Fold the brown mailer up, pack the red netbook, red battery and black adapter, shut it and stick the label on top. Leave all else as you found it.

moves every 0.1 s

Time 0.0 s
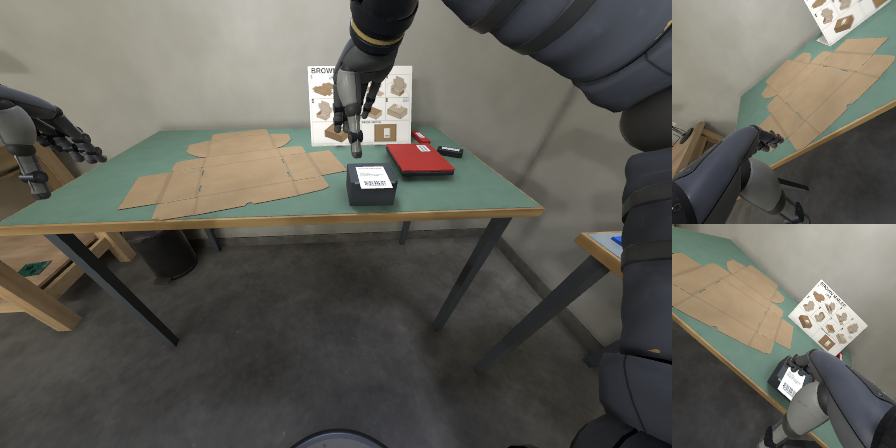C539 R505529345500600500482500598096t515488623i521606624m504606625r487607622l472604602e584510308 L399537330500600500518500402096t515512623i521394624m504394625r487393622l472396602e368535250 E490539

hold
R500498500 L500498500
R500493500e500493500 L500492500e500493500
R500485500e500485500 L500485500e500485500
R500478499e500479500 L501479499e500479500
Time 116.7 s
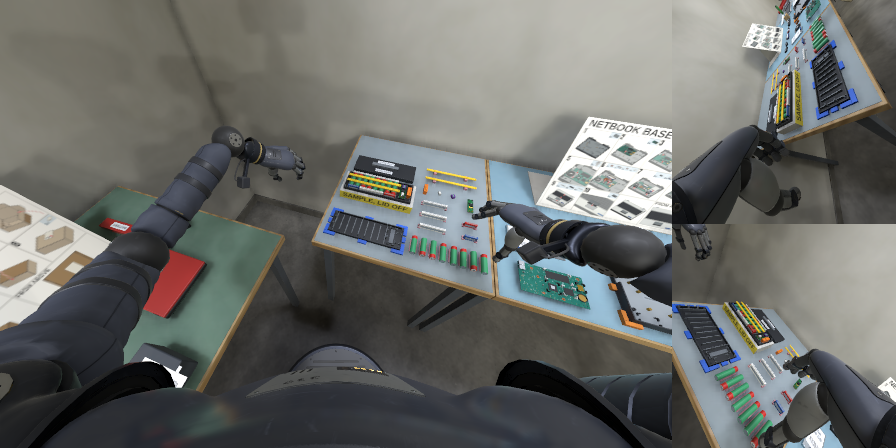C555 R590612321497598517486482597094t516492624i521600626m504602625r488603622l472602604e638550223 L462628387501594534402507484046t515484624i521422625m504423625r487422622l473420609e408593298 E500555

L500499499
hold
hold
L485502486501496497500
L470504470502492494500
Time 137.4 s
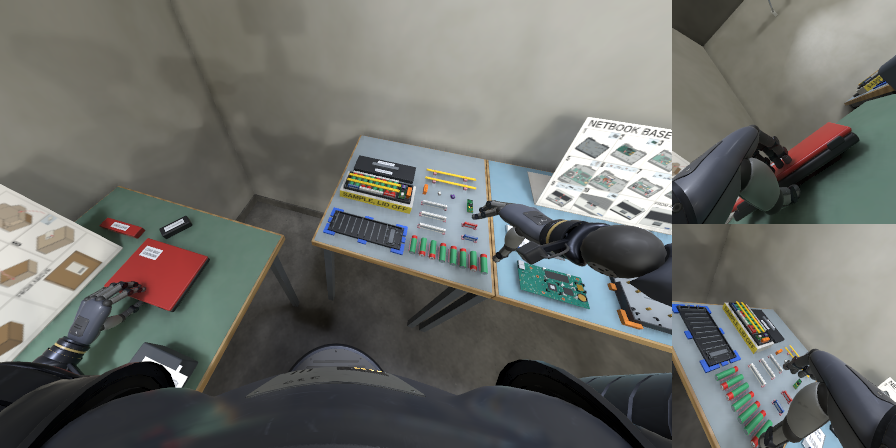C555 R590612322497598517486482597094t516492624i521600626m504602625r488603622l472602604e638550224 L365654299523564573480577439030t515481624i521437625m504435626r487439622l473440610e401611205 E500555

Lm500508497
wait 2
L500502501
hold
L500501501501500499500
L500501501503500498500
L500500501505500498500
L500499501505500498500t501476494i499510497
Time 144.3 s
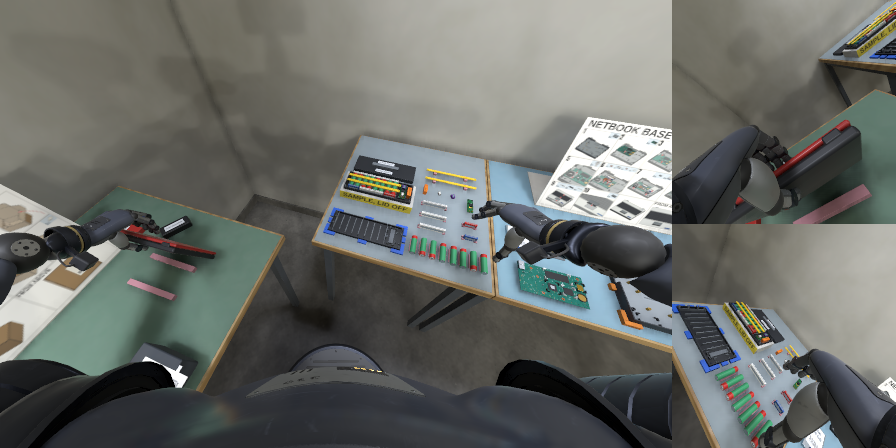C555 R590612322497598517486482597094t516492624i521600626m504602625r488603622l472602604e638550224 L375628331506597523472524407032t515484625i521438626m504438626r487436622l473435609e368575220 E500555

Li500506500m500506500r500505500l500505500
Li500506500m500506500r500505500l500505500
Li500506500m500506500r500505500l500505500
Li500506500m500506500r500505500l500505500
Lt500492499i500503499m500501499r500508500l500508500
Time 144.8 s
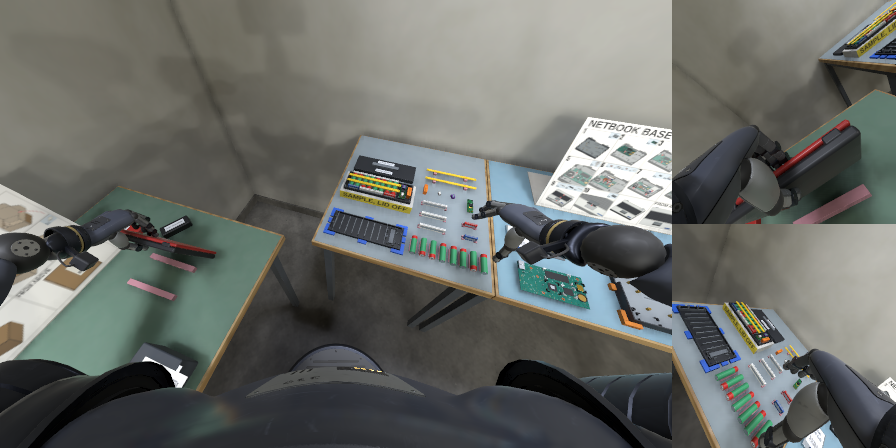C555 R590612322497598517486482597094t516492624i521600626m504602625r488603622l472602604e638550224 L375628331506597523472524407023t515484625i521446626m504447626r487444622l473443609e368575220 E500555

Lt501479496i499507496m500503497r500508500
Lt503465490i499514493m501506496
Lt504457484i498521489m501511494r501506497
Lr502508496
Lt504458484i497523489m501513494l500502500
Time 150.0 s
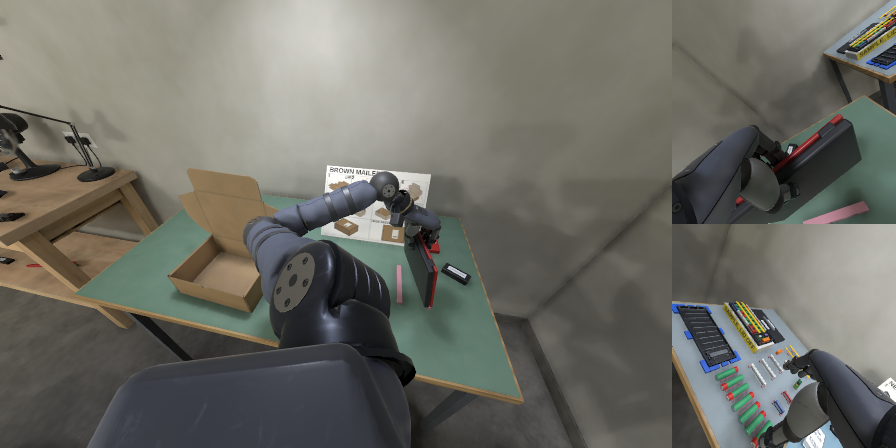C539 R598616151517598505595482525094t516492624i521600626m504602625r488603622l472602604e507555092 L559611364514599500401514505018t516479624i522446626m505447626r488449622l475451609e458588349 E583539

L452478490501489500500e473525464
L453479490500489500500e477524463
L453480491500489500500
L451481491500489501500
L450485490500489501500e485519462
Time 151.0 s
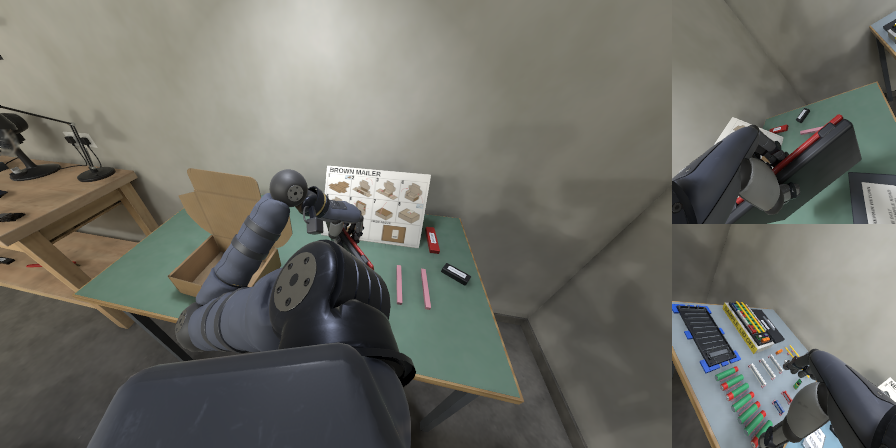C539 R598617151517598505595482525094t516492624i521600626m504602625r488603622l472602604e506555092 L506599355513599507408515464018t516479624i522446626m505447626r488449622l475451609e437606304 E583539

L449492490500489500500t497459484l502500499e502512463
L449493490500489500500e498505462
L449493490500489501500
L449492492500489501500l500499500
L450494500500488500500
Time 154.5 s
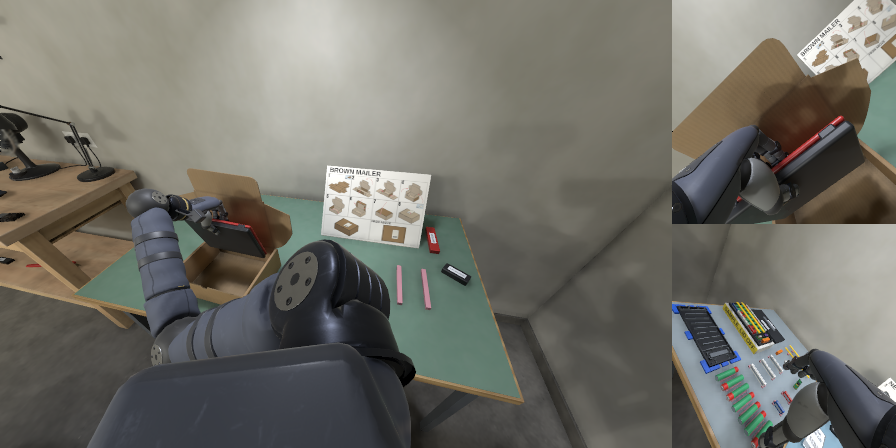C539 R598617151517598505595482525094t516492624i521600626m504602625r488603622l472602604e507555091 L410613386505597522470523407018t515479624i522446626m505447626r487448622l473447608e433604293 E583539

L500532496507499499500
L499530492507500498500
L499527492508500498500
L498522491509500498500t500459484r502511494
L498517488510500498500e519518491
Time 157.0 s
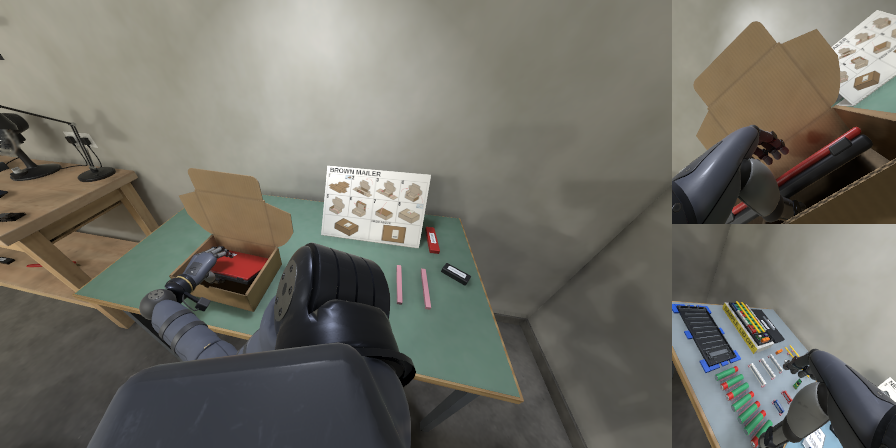C539 R598617151517598505595482525094t516492624i521600626m504602625r488603622l472602604e507555092 L406648375516578560481562424077t515506624i522414626m504414626r487416622l470413609e456625285 E583539

L501514505490500503500t501519495i499482499l502486496
L500514503489500503500t501508497r500488499l503494498
L500514499487500504500t501500500i500497500l502498499
L499512497486500504500t502495502l500497499
L499511495486499504500t499491504
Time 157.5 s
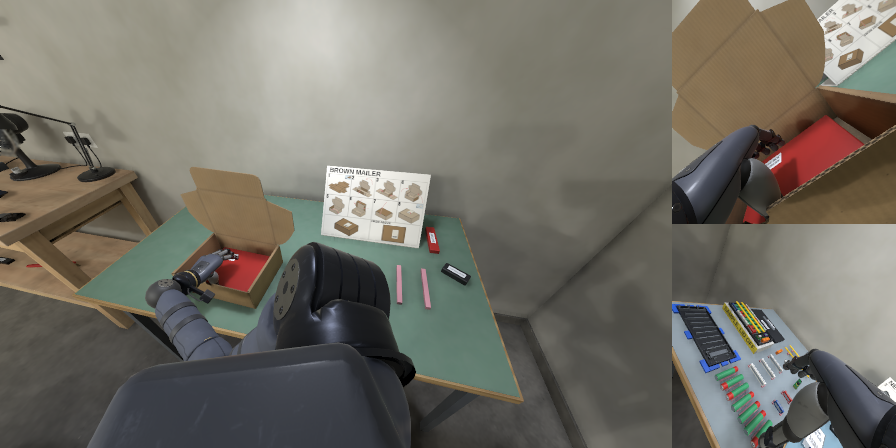C539 R598617151517598505595482525094t516492624i521600626m504602625r488603622l472602604e506555092 L406655375511589544477545414096t517518620i521401625m504401625r487400621l473404607e452623285 E583539

L499510496487499503500t498490504
L499509496488500503500t498490503l500498499
L499507496490500503500
L499504497494500502500
hold
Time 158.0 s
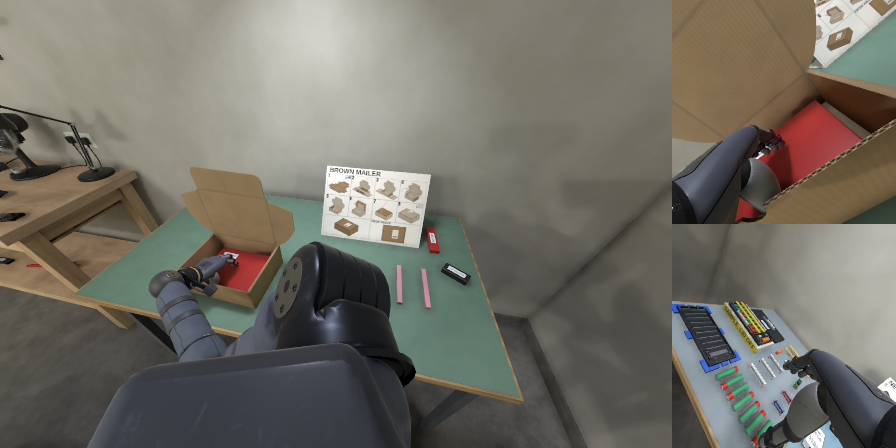C539 R598617151517598505595482525094t516492624i521600626m504602625r488603622l472602604e506555092 L405659372506596526476526407090t515506624i521401625m504401625r487400621l472401605e449620283 E583539

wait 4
L500501500
hold
hold
hold
L501493499495500501500t500492500i500508500m500509500r500509500l500507503e498498501
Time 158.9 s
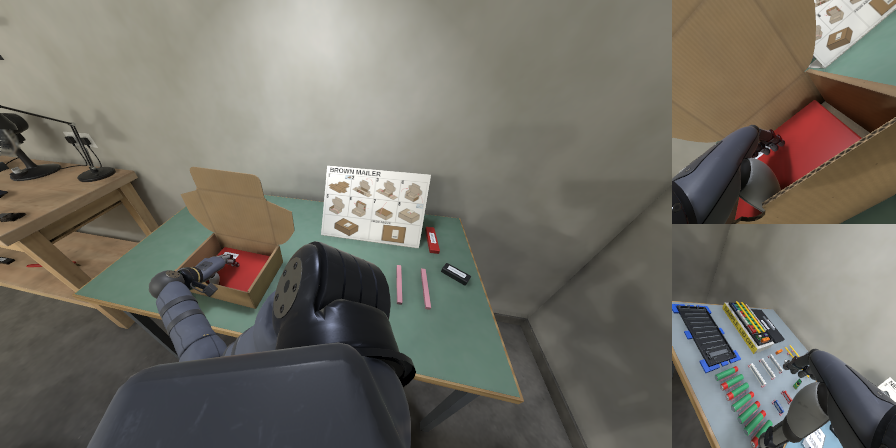C539 R598617151517598505595482525094t516492624i521600626m504602625r488603622l472602604e506555092 L406659372506597525476526406089t515505625i521401625m504401625r487400621l472402606e449620283 E583539

L502484498491499502500t500488500i500512500m500512500r500513500l500509504
L501469498493499502500t500492500i500507500m500506500r500506500l500504502
L500457497t500490500i500504500m500503500r500505500l500503501
L499450497t500498500i500503500m500502500
L503452498500501500500t500491500i500505500m500504500
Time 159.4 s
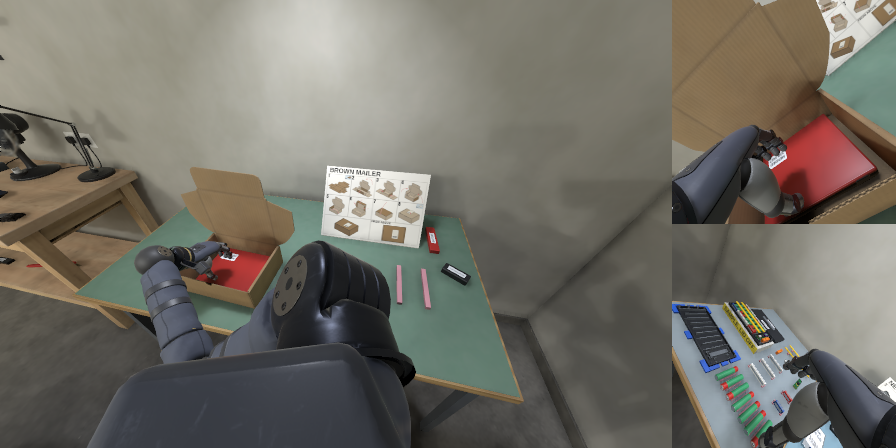C539 R598617151517598505595482525094t516492624i521600626m504602625r488603622l472602604e506555092 L406639371504598517476518404064t515492625i521413626m504412625r487412621l473412609e444616281 E583539

L519467499501504501500t501479498i500512500m500508500e502503501
L537484499502508502500t500502500i500499500m499500500e520518504
L549495500502510503500i500496500e530524504
L553498500502510504500m500497500e532523503
L553500499503510504500e536524506
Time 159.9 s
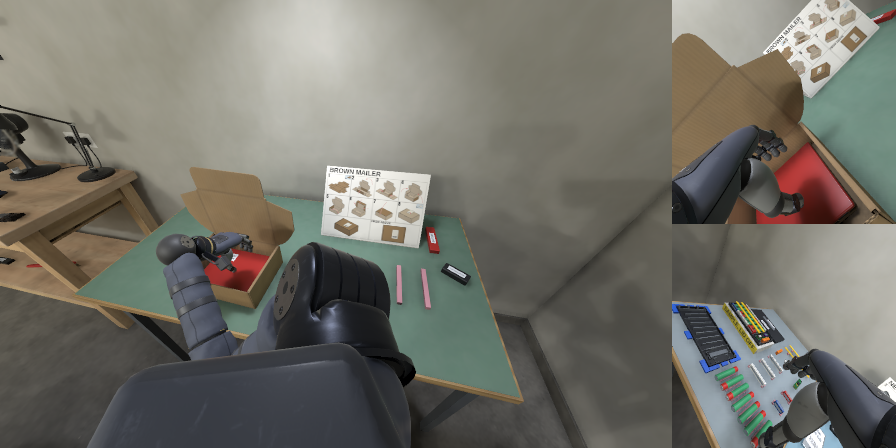C539 R598617151517598505595482525094t516492624i521600626m504602625r488603622l472602604e506555092 L428632370501598520461519410064t515492625i521413626m504413625r487413621l473412610e453623282 E583539

L552500498503510503500e535521505
L553499499502510503500e536518508
L553499500502511503500e535515507
L553499500503511504500e534513504
L552499500503510504500e534511503
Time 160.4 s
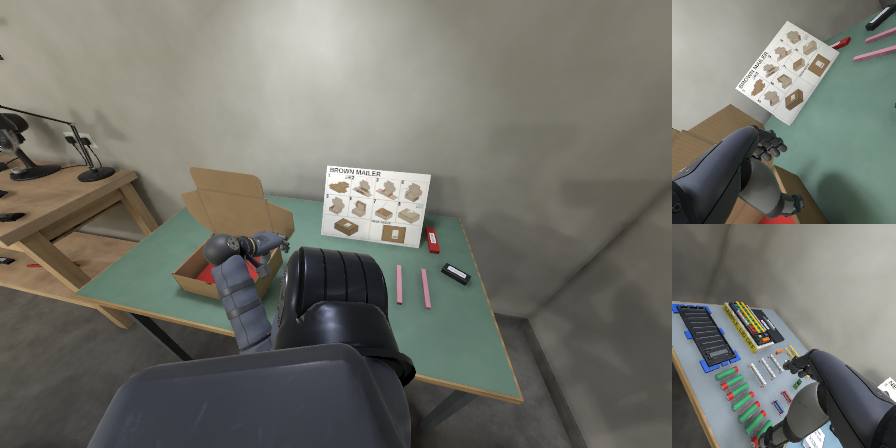C539 R598617151517598505595482525094t516492624i521600626m504602625r488603622l472602604e506555092 L456632370498597526443520420064t515493625i521413626m504413625r487413621l473412610e472632285 E583539

L552500502502510503500e533510505
L551501505502510503500e532507506
L549503511503510503500e527505506
L548505516503510503500e522503506
L548506517503510504500e518502507
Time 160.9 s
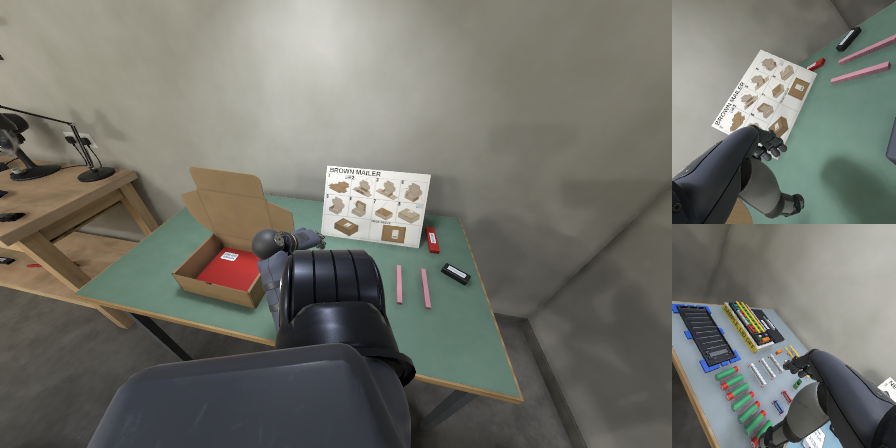C539 R598617151517598505595482525094t516492624i521600626m504602625r488603622l472602604e506555092 L483634376497595531429519433064t515493625i521413626m504413625r487413621l473412610e488636288 E583539

L548505517503510504500e517502507
L548505517503510503500e517501509
L548505517503510503500e516500510
L547506517503510503500e515500510
L547506517503510504500e515499512
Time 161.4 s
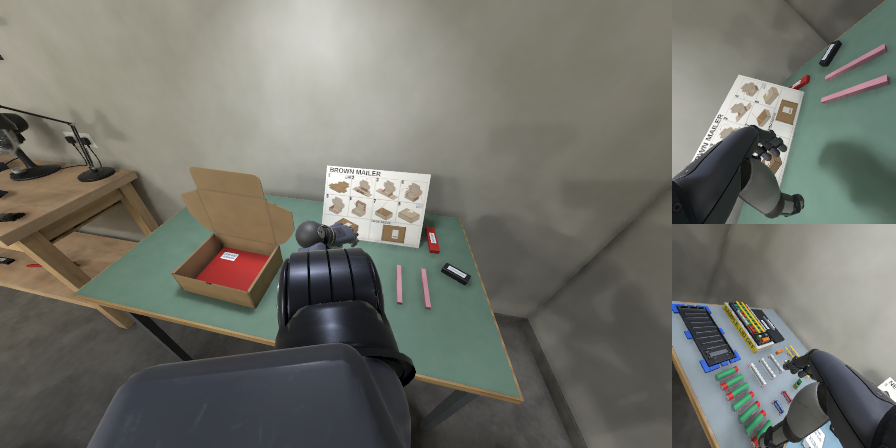C539 R598617151517598505595482525094t516492624i521600626m504602625r488603622l472602604e506555092 L508636385496593536416517448064t515493625i521413626m504413625r487413621l473412610e497637293 E583539

L547505517503510504500e515498513
L548505517503510503500e515497514
L548505517503510503500e514497516
L547506517503510503500e514497517
L547506517503510503500e515496518
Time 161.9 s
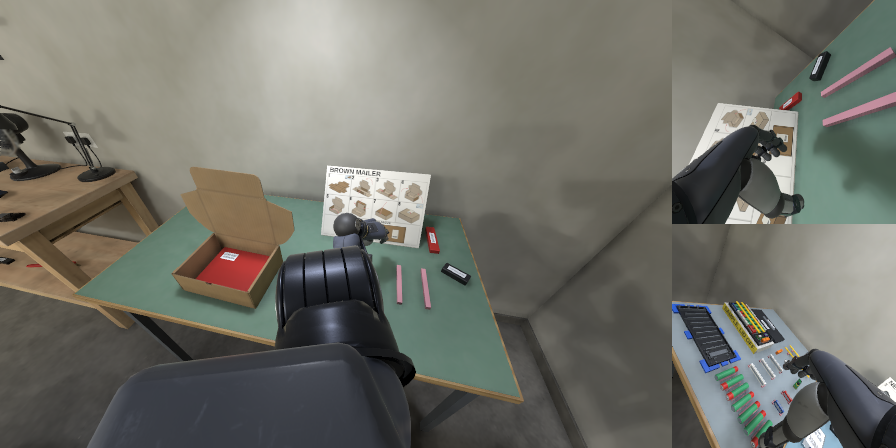C539 R598617151517598505595482525094t516492624i521600626m504602625r488603622l472602604e506555092 L534639395497591541407513466064t515493625i521413626m504413625r487413621l473412610e505635301 E583539

L547505517503510503500e515494519
L547505518503510503500e515493521
L547505518503510504500e516492521
L547505517503510504500e516490522
L546505517503510503500e517489522
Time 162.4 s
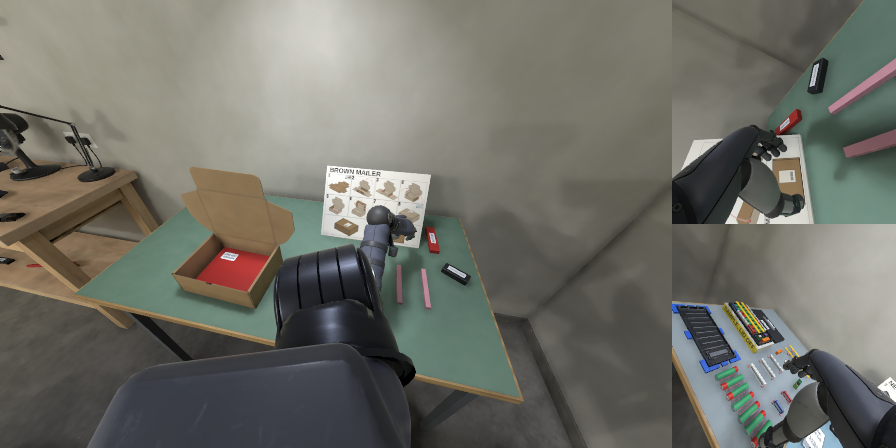C539 R598617151517598505595482525094t516492624i521600626m504602625r488603622l472602604e506555092 L557642404498589546402507482064t515493625i521413626m504413625r487413621l473412610e513631312 E583539

L546505518503510503500
L547505518503510503500
L547505518503510503500
L546505518502510503500e523480524
L546505518503510503500e525476524
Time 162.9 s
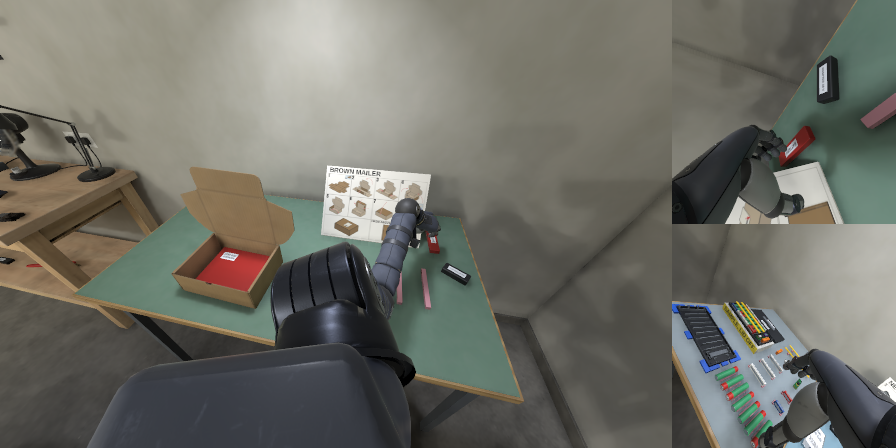C539 R598616151517598505595482525094t516492624i521600626m504602625r488603622l472602604e506555092 L585645414501587550400500502064t515493625i521413626m504413625r487413621l473412610e523622326 E583539

L547505518503510503500e525472525
L548505518503510503500e526467526
L544505517502509502500e527464525
L527503510501506501500
L510500503
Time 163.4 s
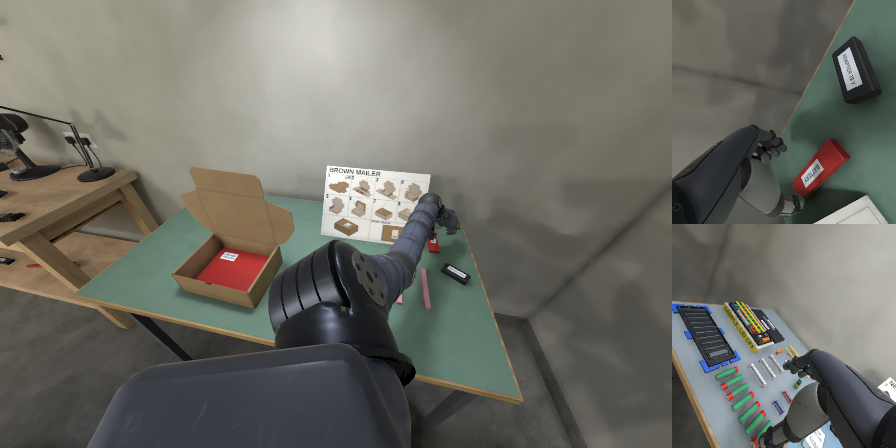C539 R598617151517598505595482525094t516492624i521600626m504602625r488603622l472602604e506555092 L604647422504585553402494516064t515493625i521413626m504413625r487413621l473412610e536606338 E583539

hold
hold
hold
L500501500
hold
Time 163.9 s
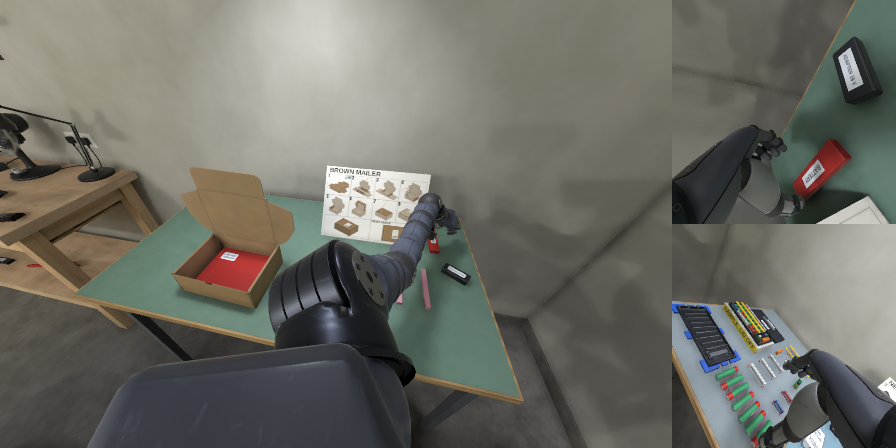C539 R598617151517598505595482525094t516492624i521600626m504602625r488603622l472602604e506555092 L604647422505585553402495517064t515493625i521413626m504413625r487413621l473412610e536606338 E583539

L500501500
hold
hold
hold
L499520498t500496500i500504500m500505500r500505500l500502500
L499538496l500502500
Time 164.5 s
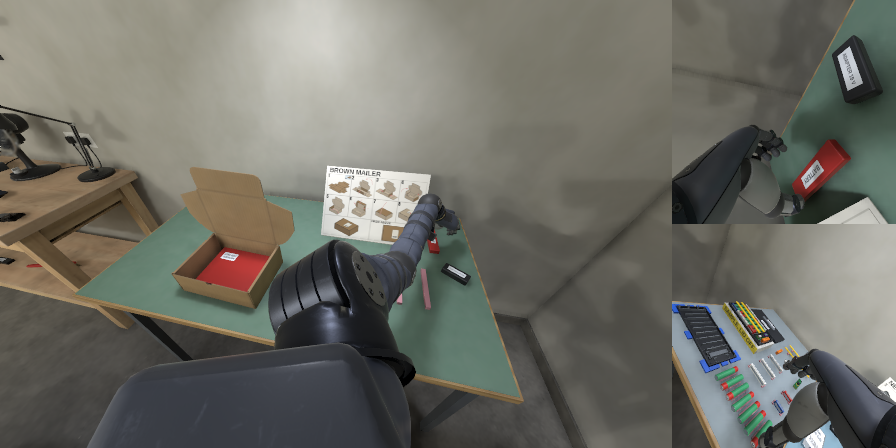C539 R598617151517598505595482525094t516492624i521600626m504602625r488603622l472602604e506555092 L604650422505585553402495517063t515492625i521414626m504415625r487414621l473413610e536607338 E583539

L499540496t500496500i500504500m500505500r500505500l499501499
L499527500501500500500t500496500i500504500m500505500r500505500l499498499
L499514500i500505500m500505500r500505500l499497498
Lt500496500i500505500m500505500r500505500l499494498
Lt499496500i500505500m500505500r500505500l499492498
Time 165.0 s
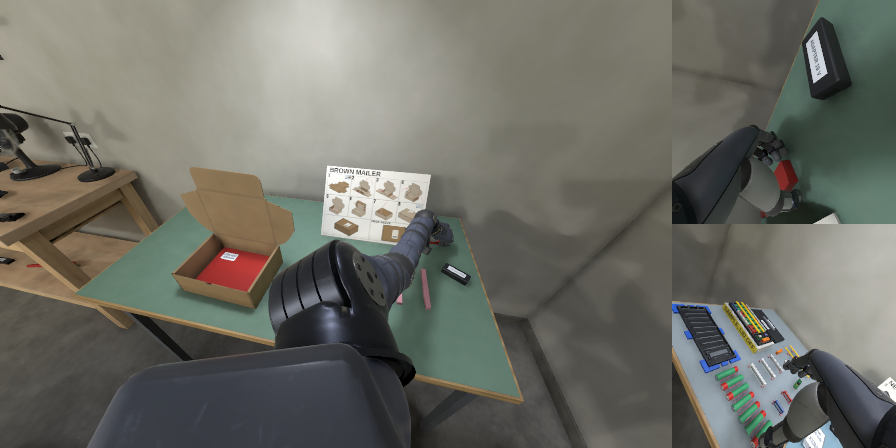C539 R598617151517598505595482525094t516492624i521600626m504602625r488603622l472602604e506555092 L604663421505584553402495517049t516486625i521421626m504423625r487422621l474417611e535607338 E583539

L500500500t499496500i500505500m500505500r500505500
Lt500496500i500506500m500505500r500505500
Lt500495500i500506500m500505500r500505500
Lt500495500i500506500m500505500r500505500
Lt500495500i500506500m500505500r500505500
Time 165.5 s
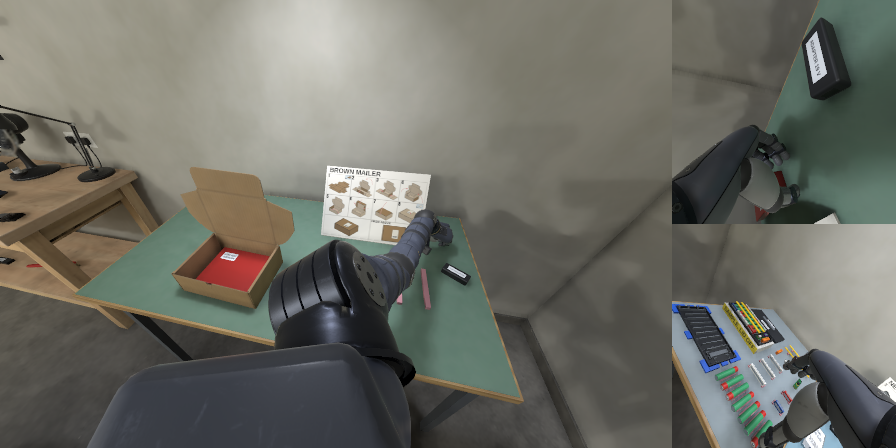C539 R598617151517598505595482525094t516492624i521600626m504602625r488603622l472602604e506555092 L604663421504584553402495517034t515479625i521430626m504431625r487430622l472410609e536607338 E583539

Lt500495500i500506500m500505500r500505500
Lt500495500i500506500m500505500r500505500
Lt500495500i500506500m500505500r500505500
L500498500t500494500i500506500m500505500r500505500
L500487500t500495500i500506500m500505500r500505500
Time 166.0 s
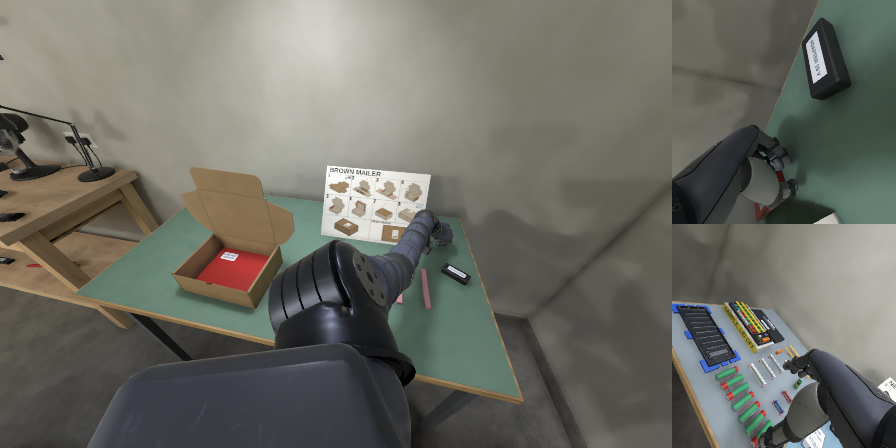C539 R598617151517598505595482525094t516492624i521600626m504602625r488603622l472602604e506555092 L604663421504584553402495517018t515472625i521439626m504439625r488438622l472410609e535607338 E583539

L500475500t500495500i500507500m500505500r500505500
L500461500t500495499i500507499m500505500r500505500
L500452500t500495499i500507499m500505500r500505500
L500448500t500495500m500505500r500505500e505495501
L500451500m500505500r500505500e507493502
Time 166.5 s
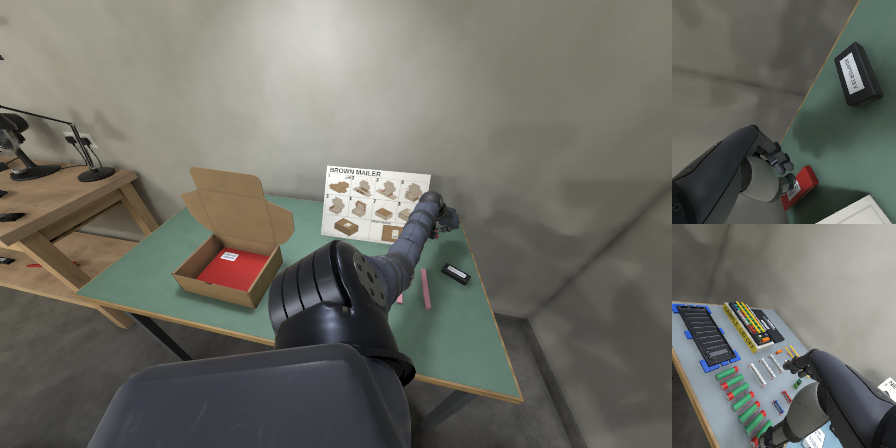C539 R598617151517598505595482525094t516492624i521600626m504602625r488603622l472602604e506555092 L604645421505584554402495517003t515465624i521448625m504446625r488445622l472410609e536607338 E583539

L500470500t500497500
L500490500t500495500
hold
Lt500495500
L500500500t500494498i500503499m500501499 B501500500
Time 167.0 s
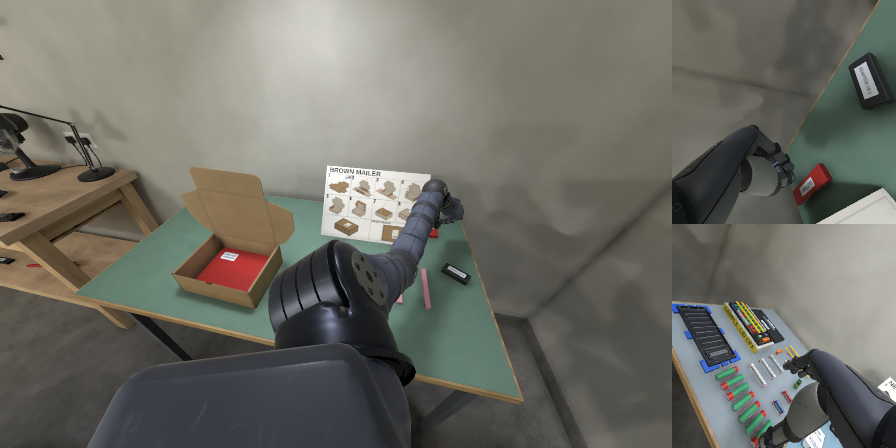C539 R598617151517598505595482525094t516492624i521600626m504602625r488603622l472602604e506555092 L604634421504584553402495517000t515460625i521449626m504450625r488449622l472410609e537606338 E583539

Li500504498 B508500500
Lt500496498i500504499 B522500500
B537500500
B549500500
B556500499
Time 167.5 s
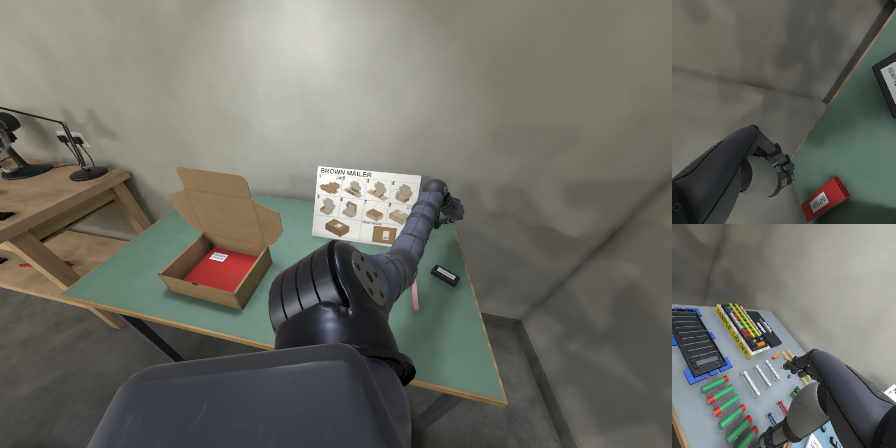C539 R599616151517598505595482525094t516492624i521600626m504602625r488603622l472602604e511555093 L605633421505584553402495517000t515459624i521449626m504450625r488449622l472410609e541606339 E583539

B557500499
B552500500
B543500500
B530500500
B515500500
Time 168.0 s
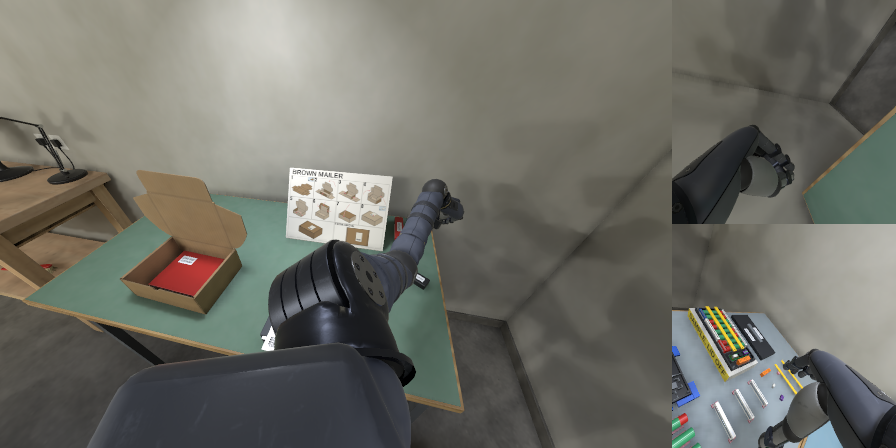C539 R598617151517598505595483525094t516492624i521600626m504602625r488603622l472602604e507555092 L604634421504585553402494517000t515459624i521449626m504450625r488449622l472410609e537606338 E583539

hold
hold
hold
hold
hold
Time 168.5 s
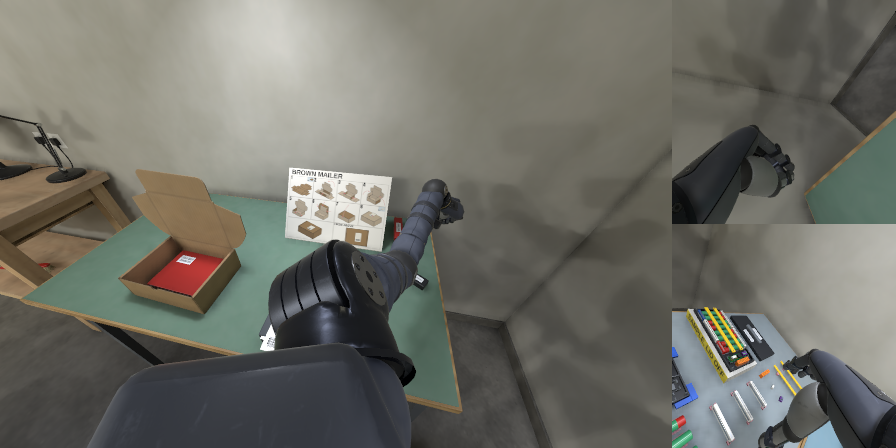C539 R598617151517598505595482525094t516492624i521600626m504602625r488603622l472602604e507555092 L604634421505584553402495517000t515459624i521449626m504450625r488449622l472410609e537606338 E583539

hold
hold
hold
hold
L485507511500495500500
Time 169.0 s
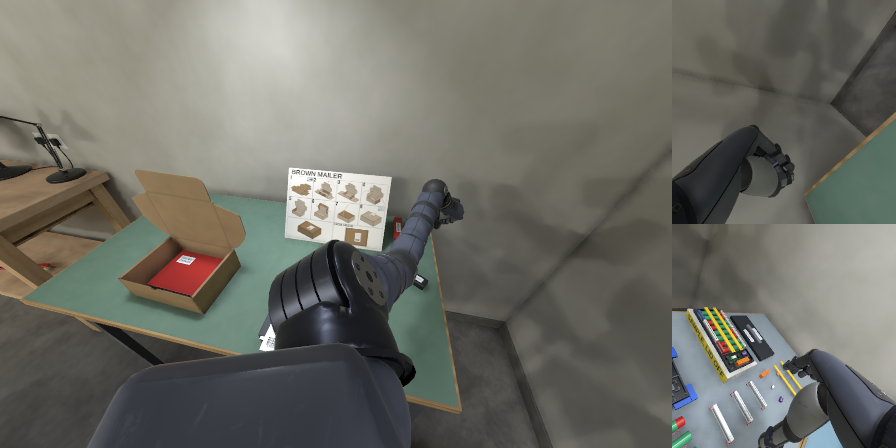C539 R598617151517598505595482525094t516492624i521600626m504602625r488603622l472602604e507555092 L604634421504584553402495517000t515459624i521449626m504450625r488449622l472410609e537606338 E583539

L469514521500489499500t500503500i500496501m499494502r499494501
L461516526500486499500t500518501i501482502m499477503r498478502
L461515526500486499500t500530500i502467500m500467501r499469501
L461515526500487499500t500530500i500469499m501476499r500472499
L462516525500487499500t500519499m501485498r500485498
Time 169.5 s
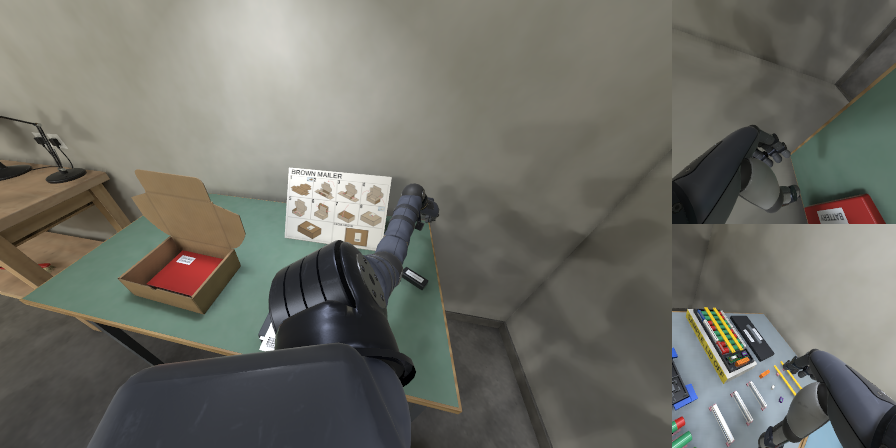C539 R598617151517598505595482525094t516492624i521600626m504602625r488603622l472602604e507555092 L585642434494585553400497494050t515486625i522420627m504421626r486420623l472410609e529609340 E583539

L463516525500487499500m500492499r501492498
L466516523500488500500
L479522514500492500500r501498500
L492526505e500500499
L499519500
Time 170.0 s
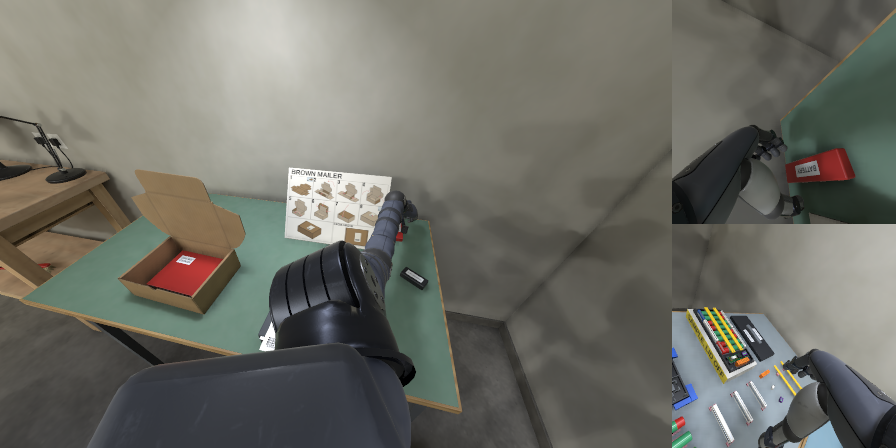C539 R598616151517598505595482525094t516492624i521600626m504602625r488603622l472602604e507555092 L571651443486585551403498477066t515494624i521413626m504413625r487412621l472410609e524609343 E583539

hold
hold
L500499500
L500501500
L501508500
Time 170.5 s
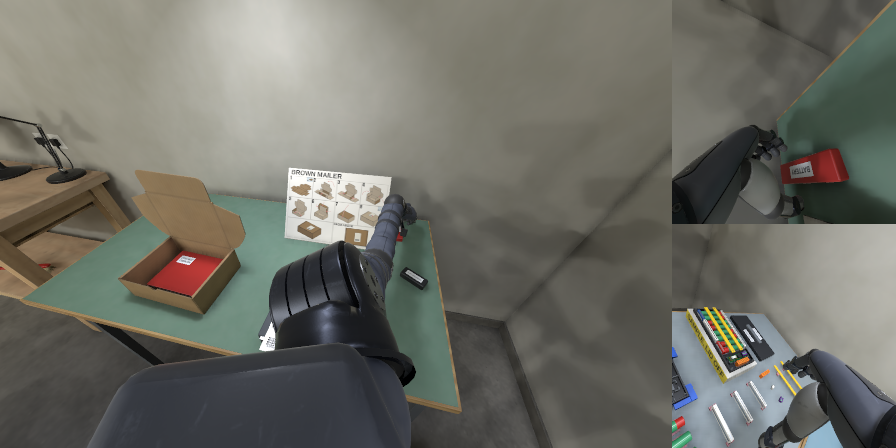C539 R598617151517598505595482525094t516492624i521600626m504602625r488603622l472602604e507555092 L571655443486585551403497478066t515494624i521413626m504413625r488412622l472410609e524609343 E583539

L502515500
L503519501
L502518501
L501511500
L501504499
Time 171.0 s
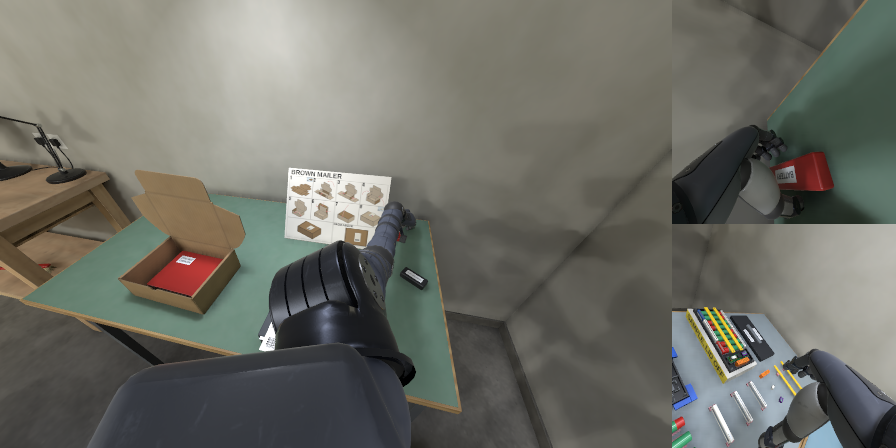C539 R598617151517598505595482525094t516492624i521600626m504602625r488603622l472602604e506555092 L572663443486585551403497478066t515494624i521413626m504413625r488412622l472410609e525607344 E583539

hold
hold
hold
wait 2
L500499500
hold
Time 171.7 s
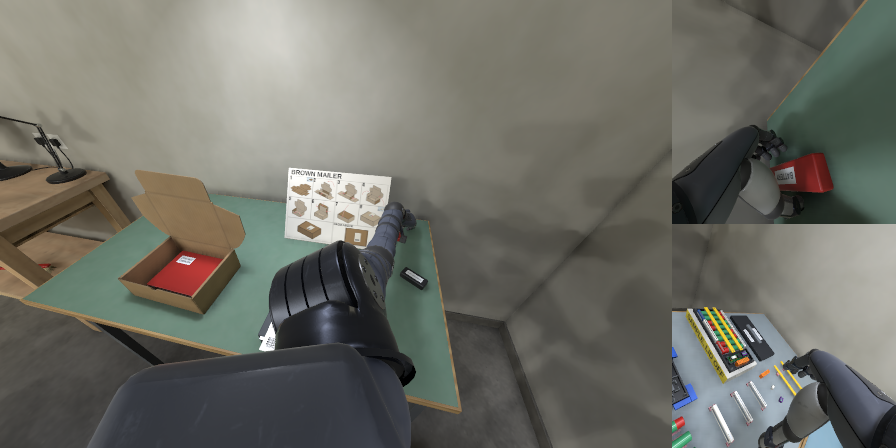C539 R598617151517598505595482525094t516492624i521600626m504602625r488603622l472602604e506555092 L572663443486585551403497478066t515494624i521413626m504413625r488412622l472410609e525607344 E583539

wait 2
Lt500494500i500503500m500505500r500505500l500504500
hold
Li500504500m500505500r500505500l500504500
Lt500496500i500504500m500505500r500505500l500505500
Lt500496500i500504500m500505500r500505500l500505500
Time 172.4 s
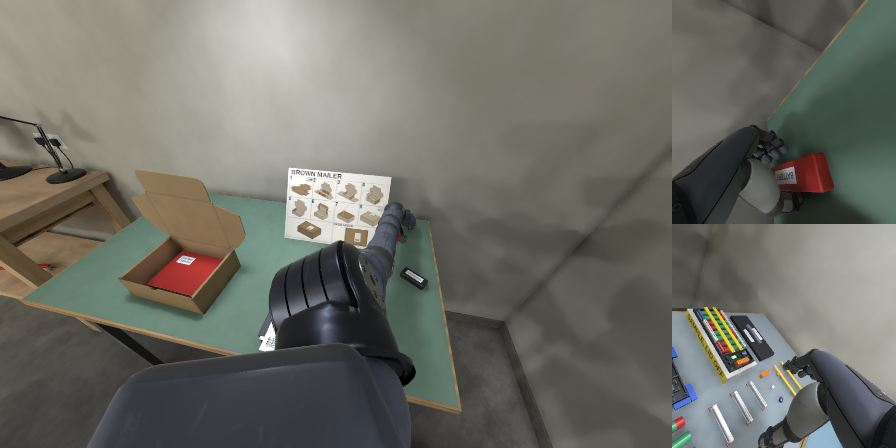C539 R598617151517598505595482525094t516492624i521600626m504602625r488603622l472602604e506555092 L572663443486585551403497478057t515489624i521417626m504418625r488417622l473415609e525607344 E583539

Lt500501500i500504500m500505500r500505500l500505500
Lt500502500i500505500m500505500r500505500l500505500
Li500506500m500505500r500505500l500505500
Li500506500m500505500r500505500l500505500
Li500506500m500505500r500505500l500505500
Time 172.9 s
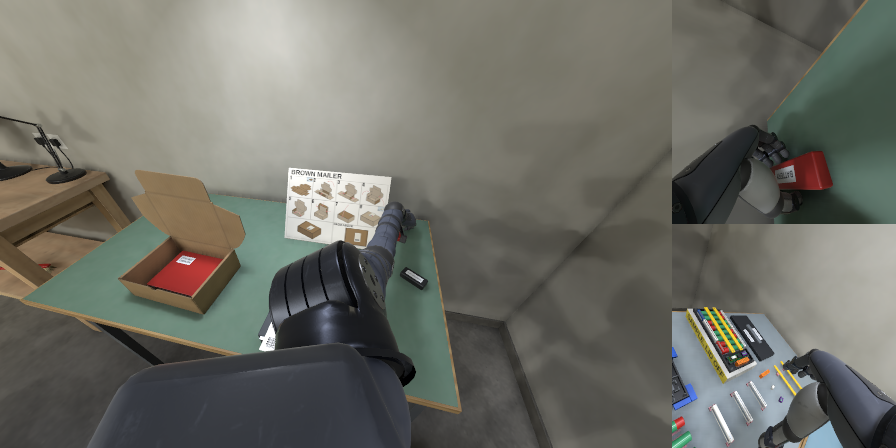C539 R598617151517598505595482525094t516492624i521600626m504602625r488603622l472602604e506555092 L572663443486585551403497478048t515489624i521425626m504427626r488426622l472424609e525607344 E583539

Li500507500m500501500r500505500l500505500
Li500507500m500499500r500505500l500505500
Li500507500r500505500l500505500
Li500507500r500505500l500505500
Li500507500r500505500l500505500
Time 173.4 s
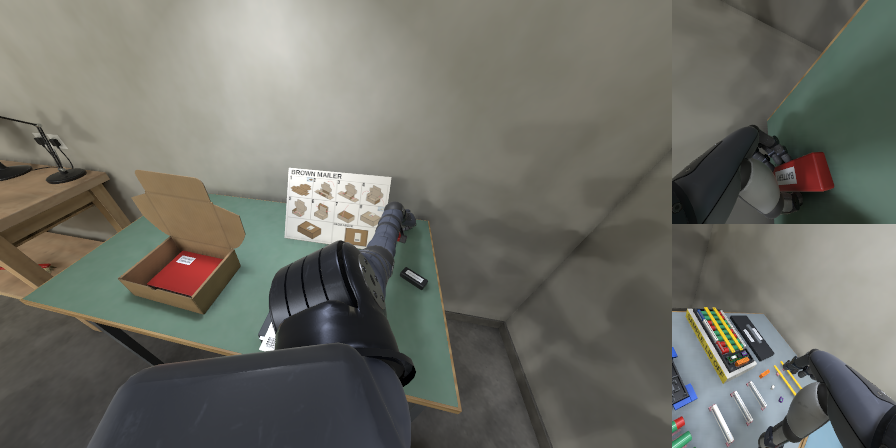C539 R598617151517598505595482525094t516492624i521600626m504602625r488603622l472602604e506555092 L572663443486585551403497478043t515490624i521435626m504427626r488434622l472432609e525607344 E583539

Lt500493500i500504499m500502500
Lt501483498i499506497m500505498
Lt502474496i499510496m500506498
Lt502475495i499513495m500505498
Lt501476496i499517495m500508499r500502500l500502500
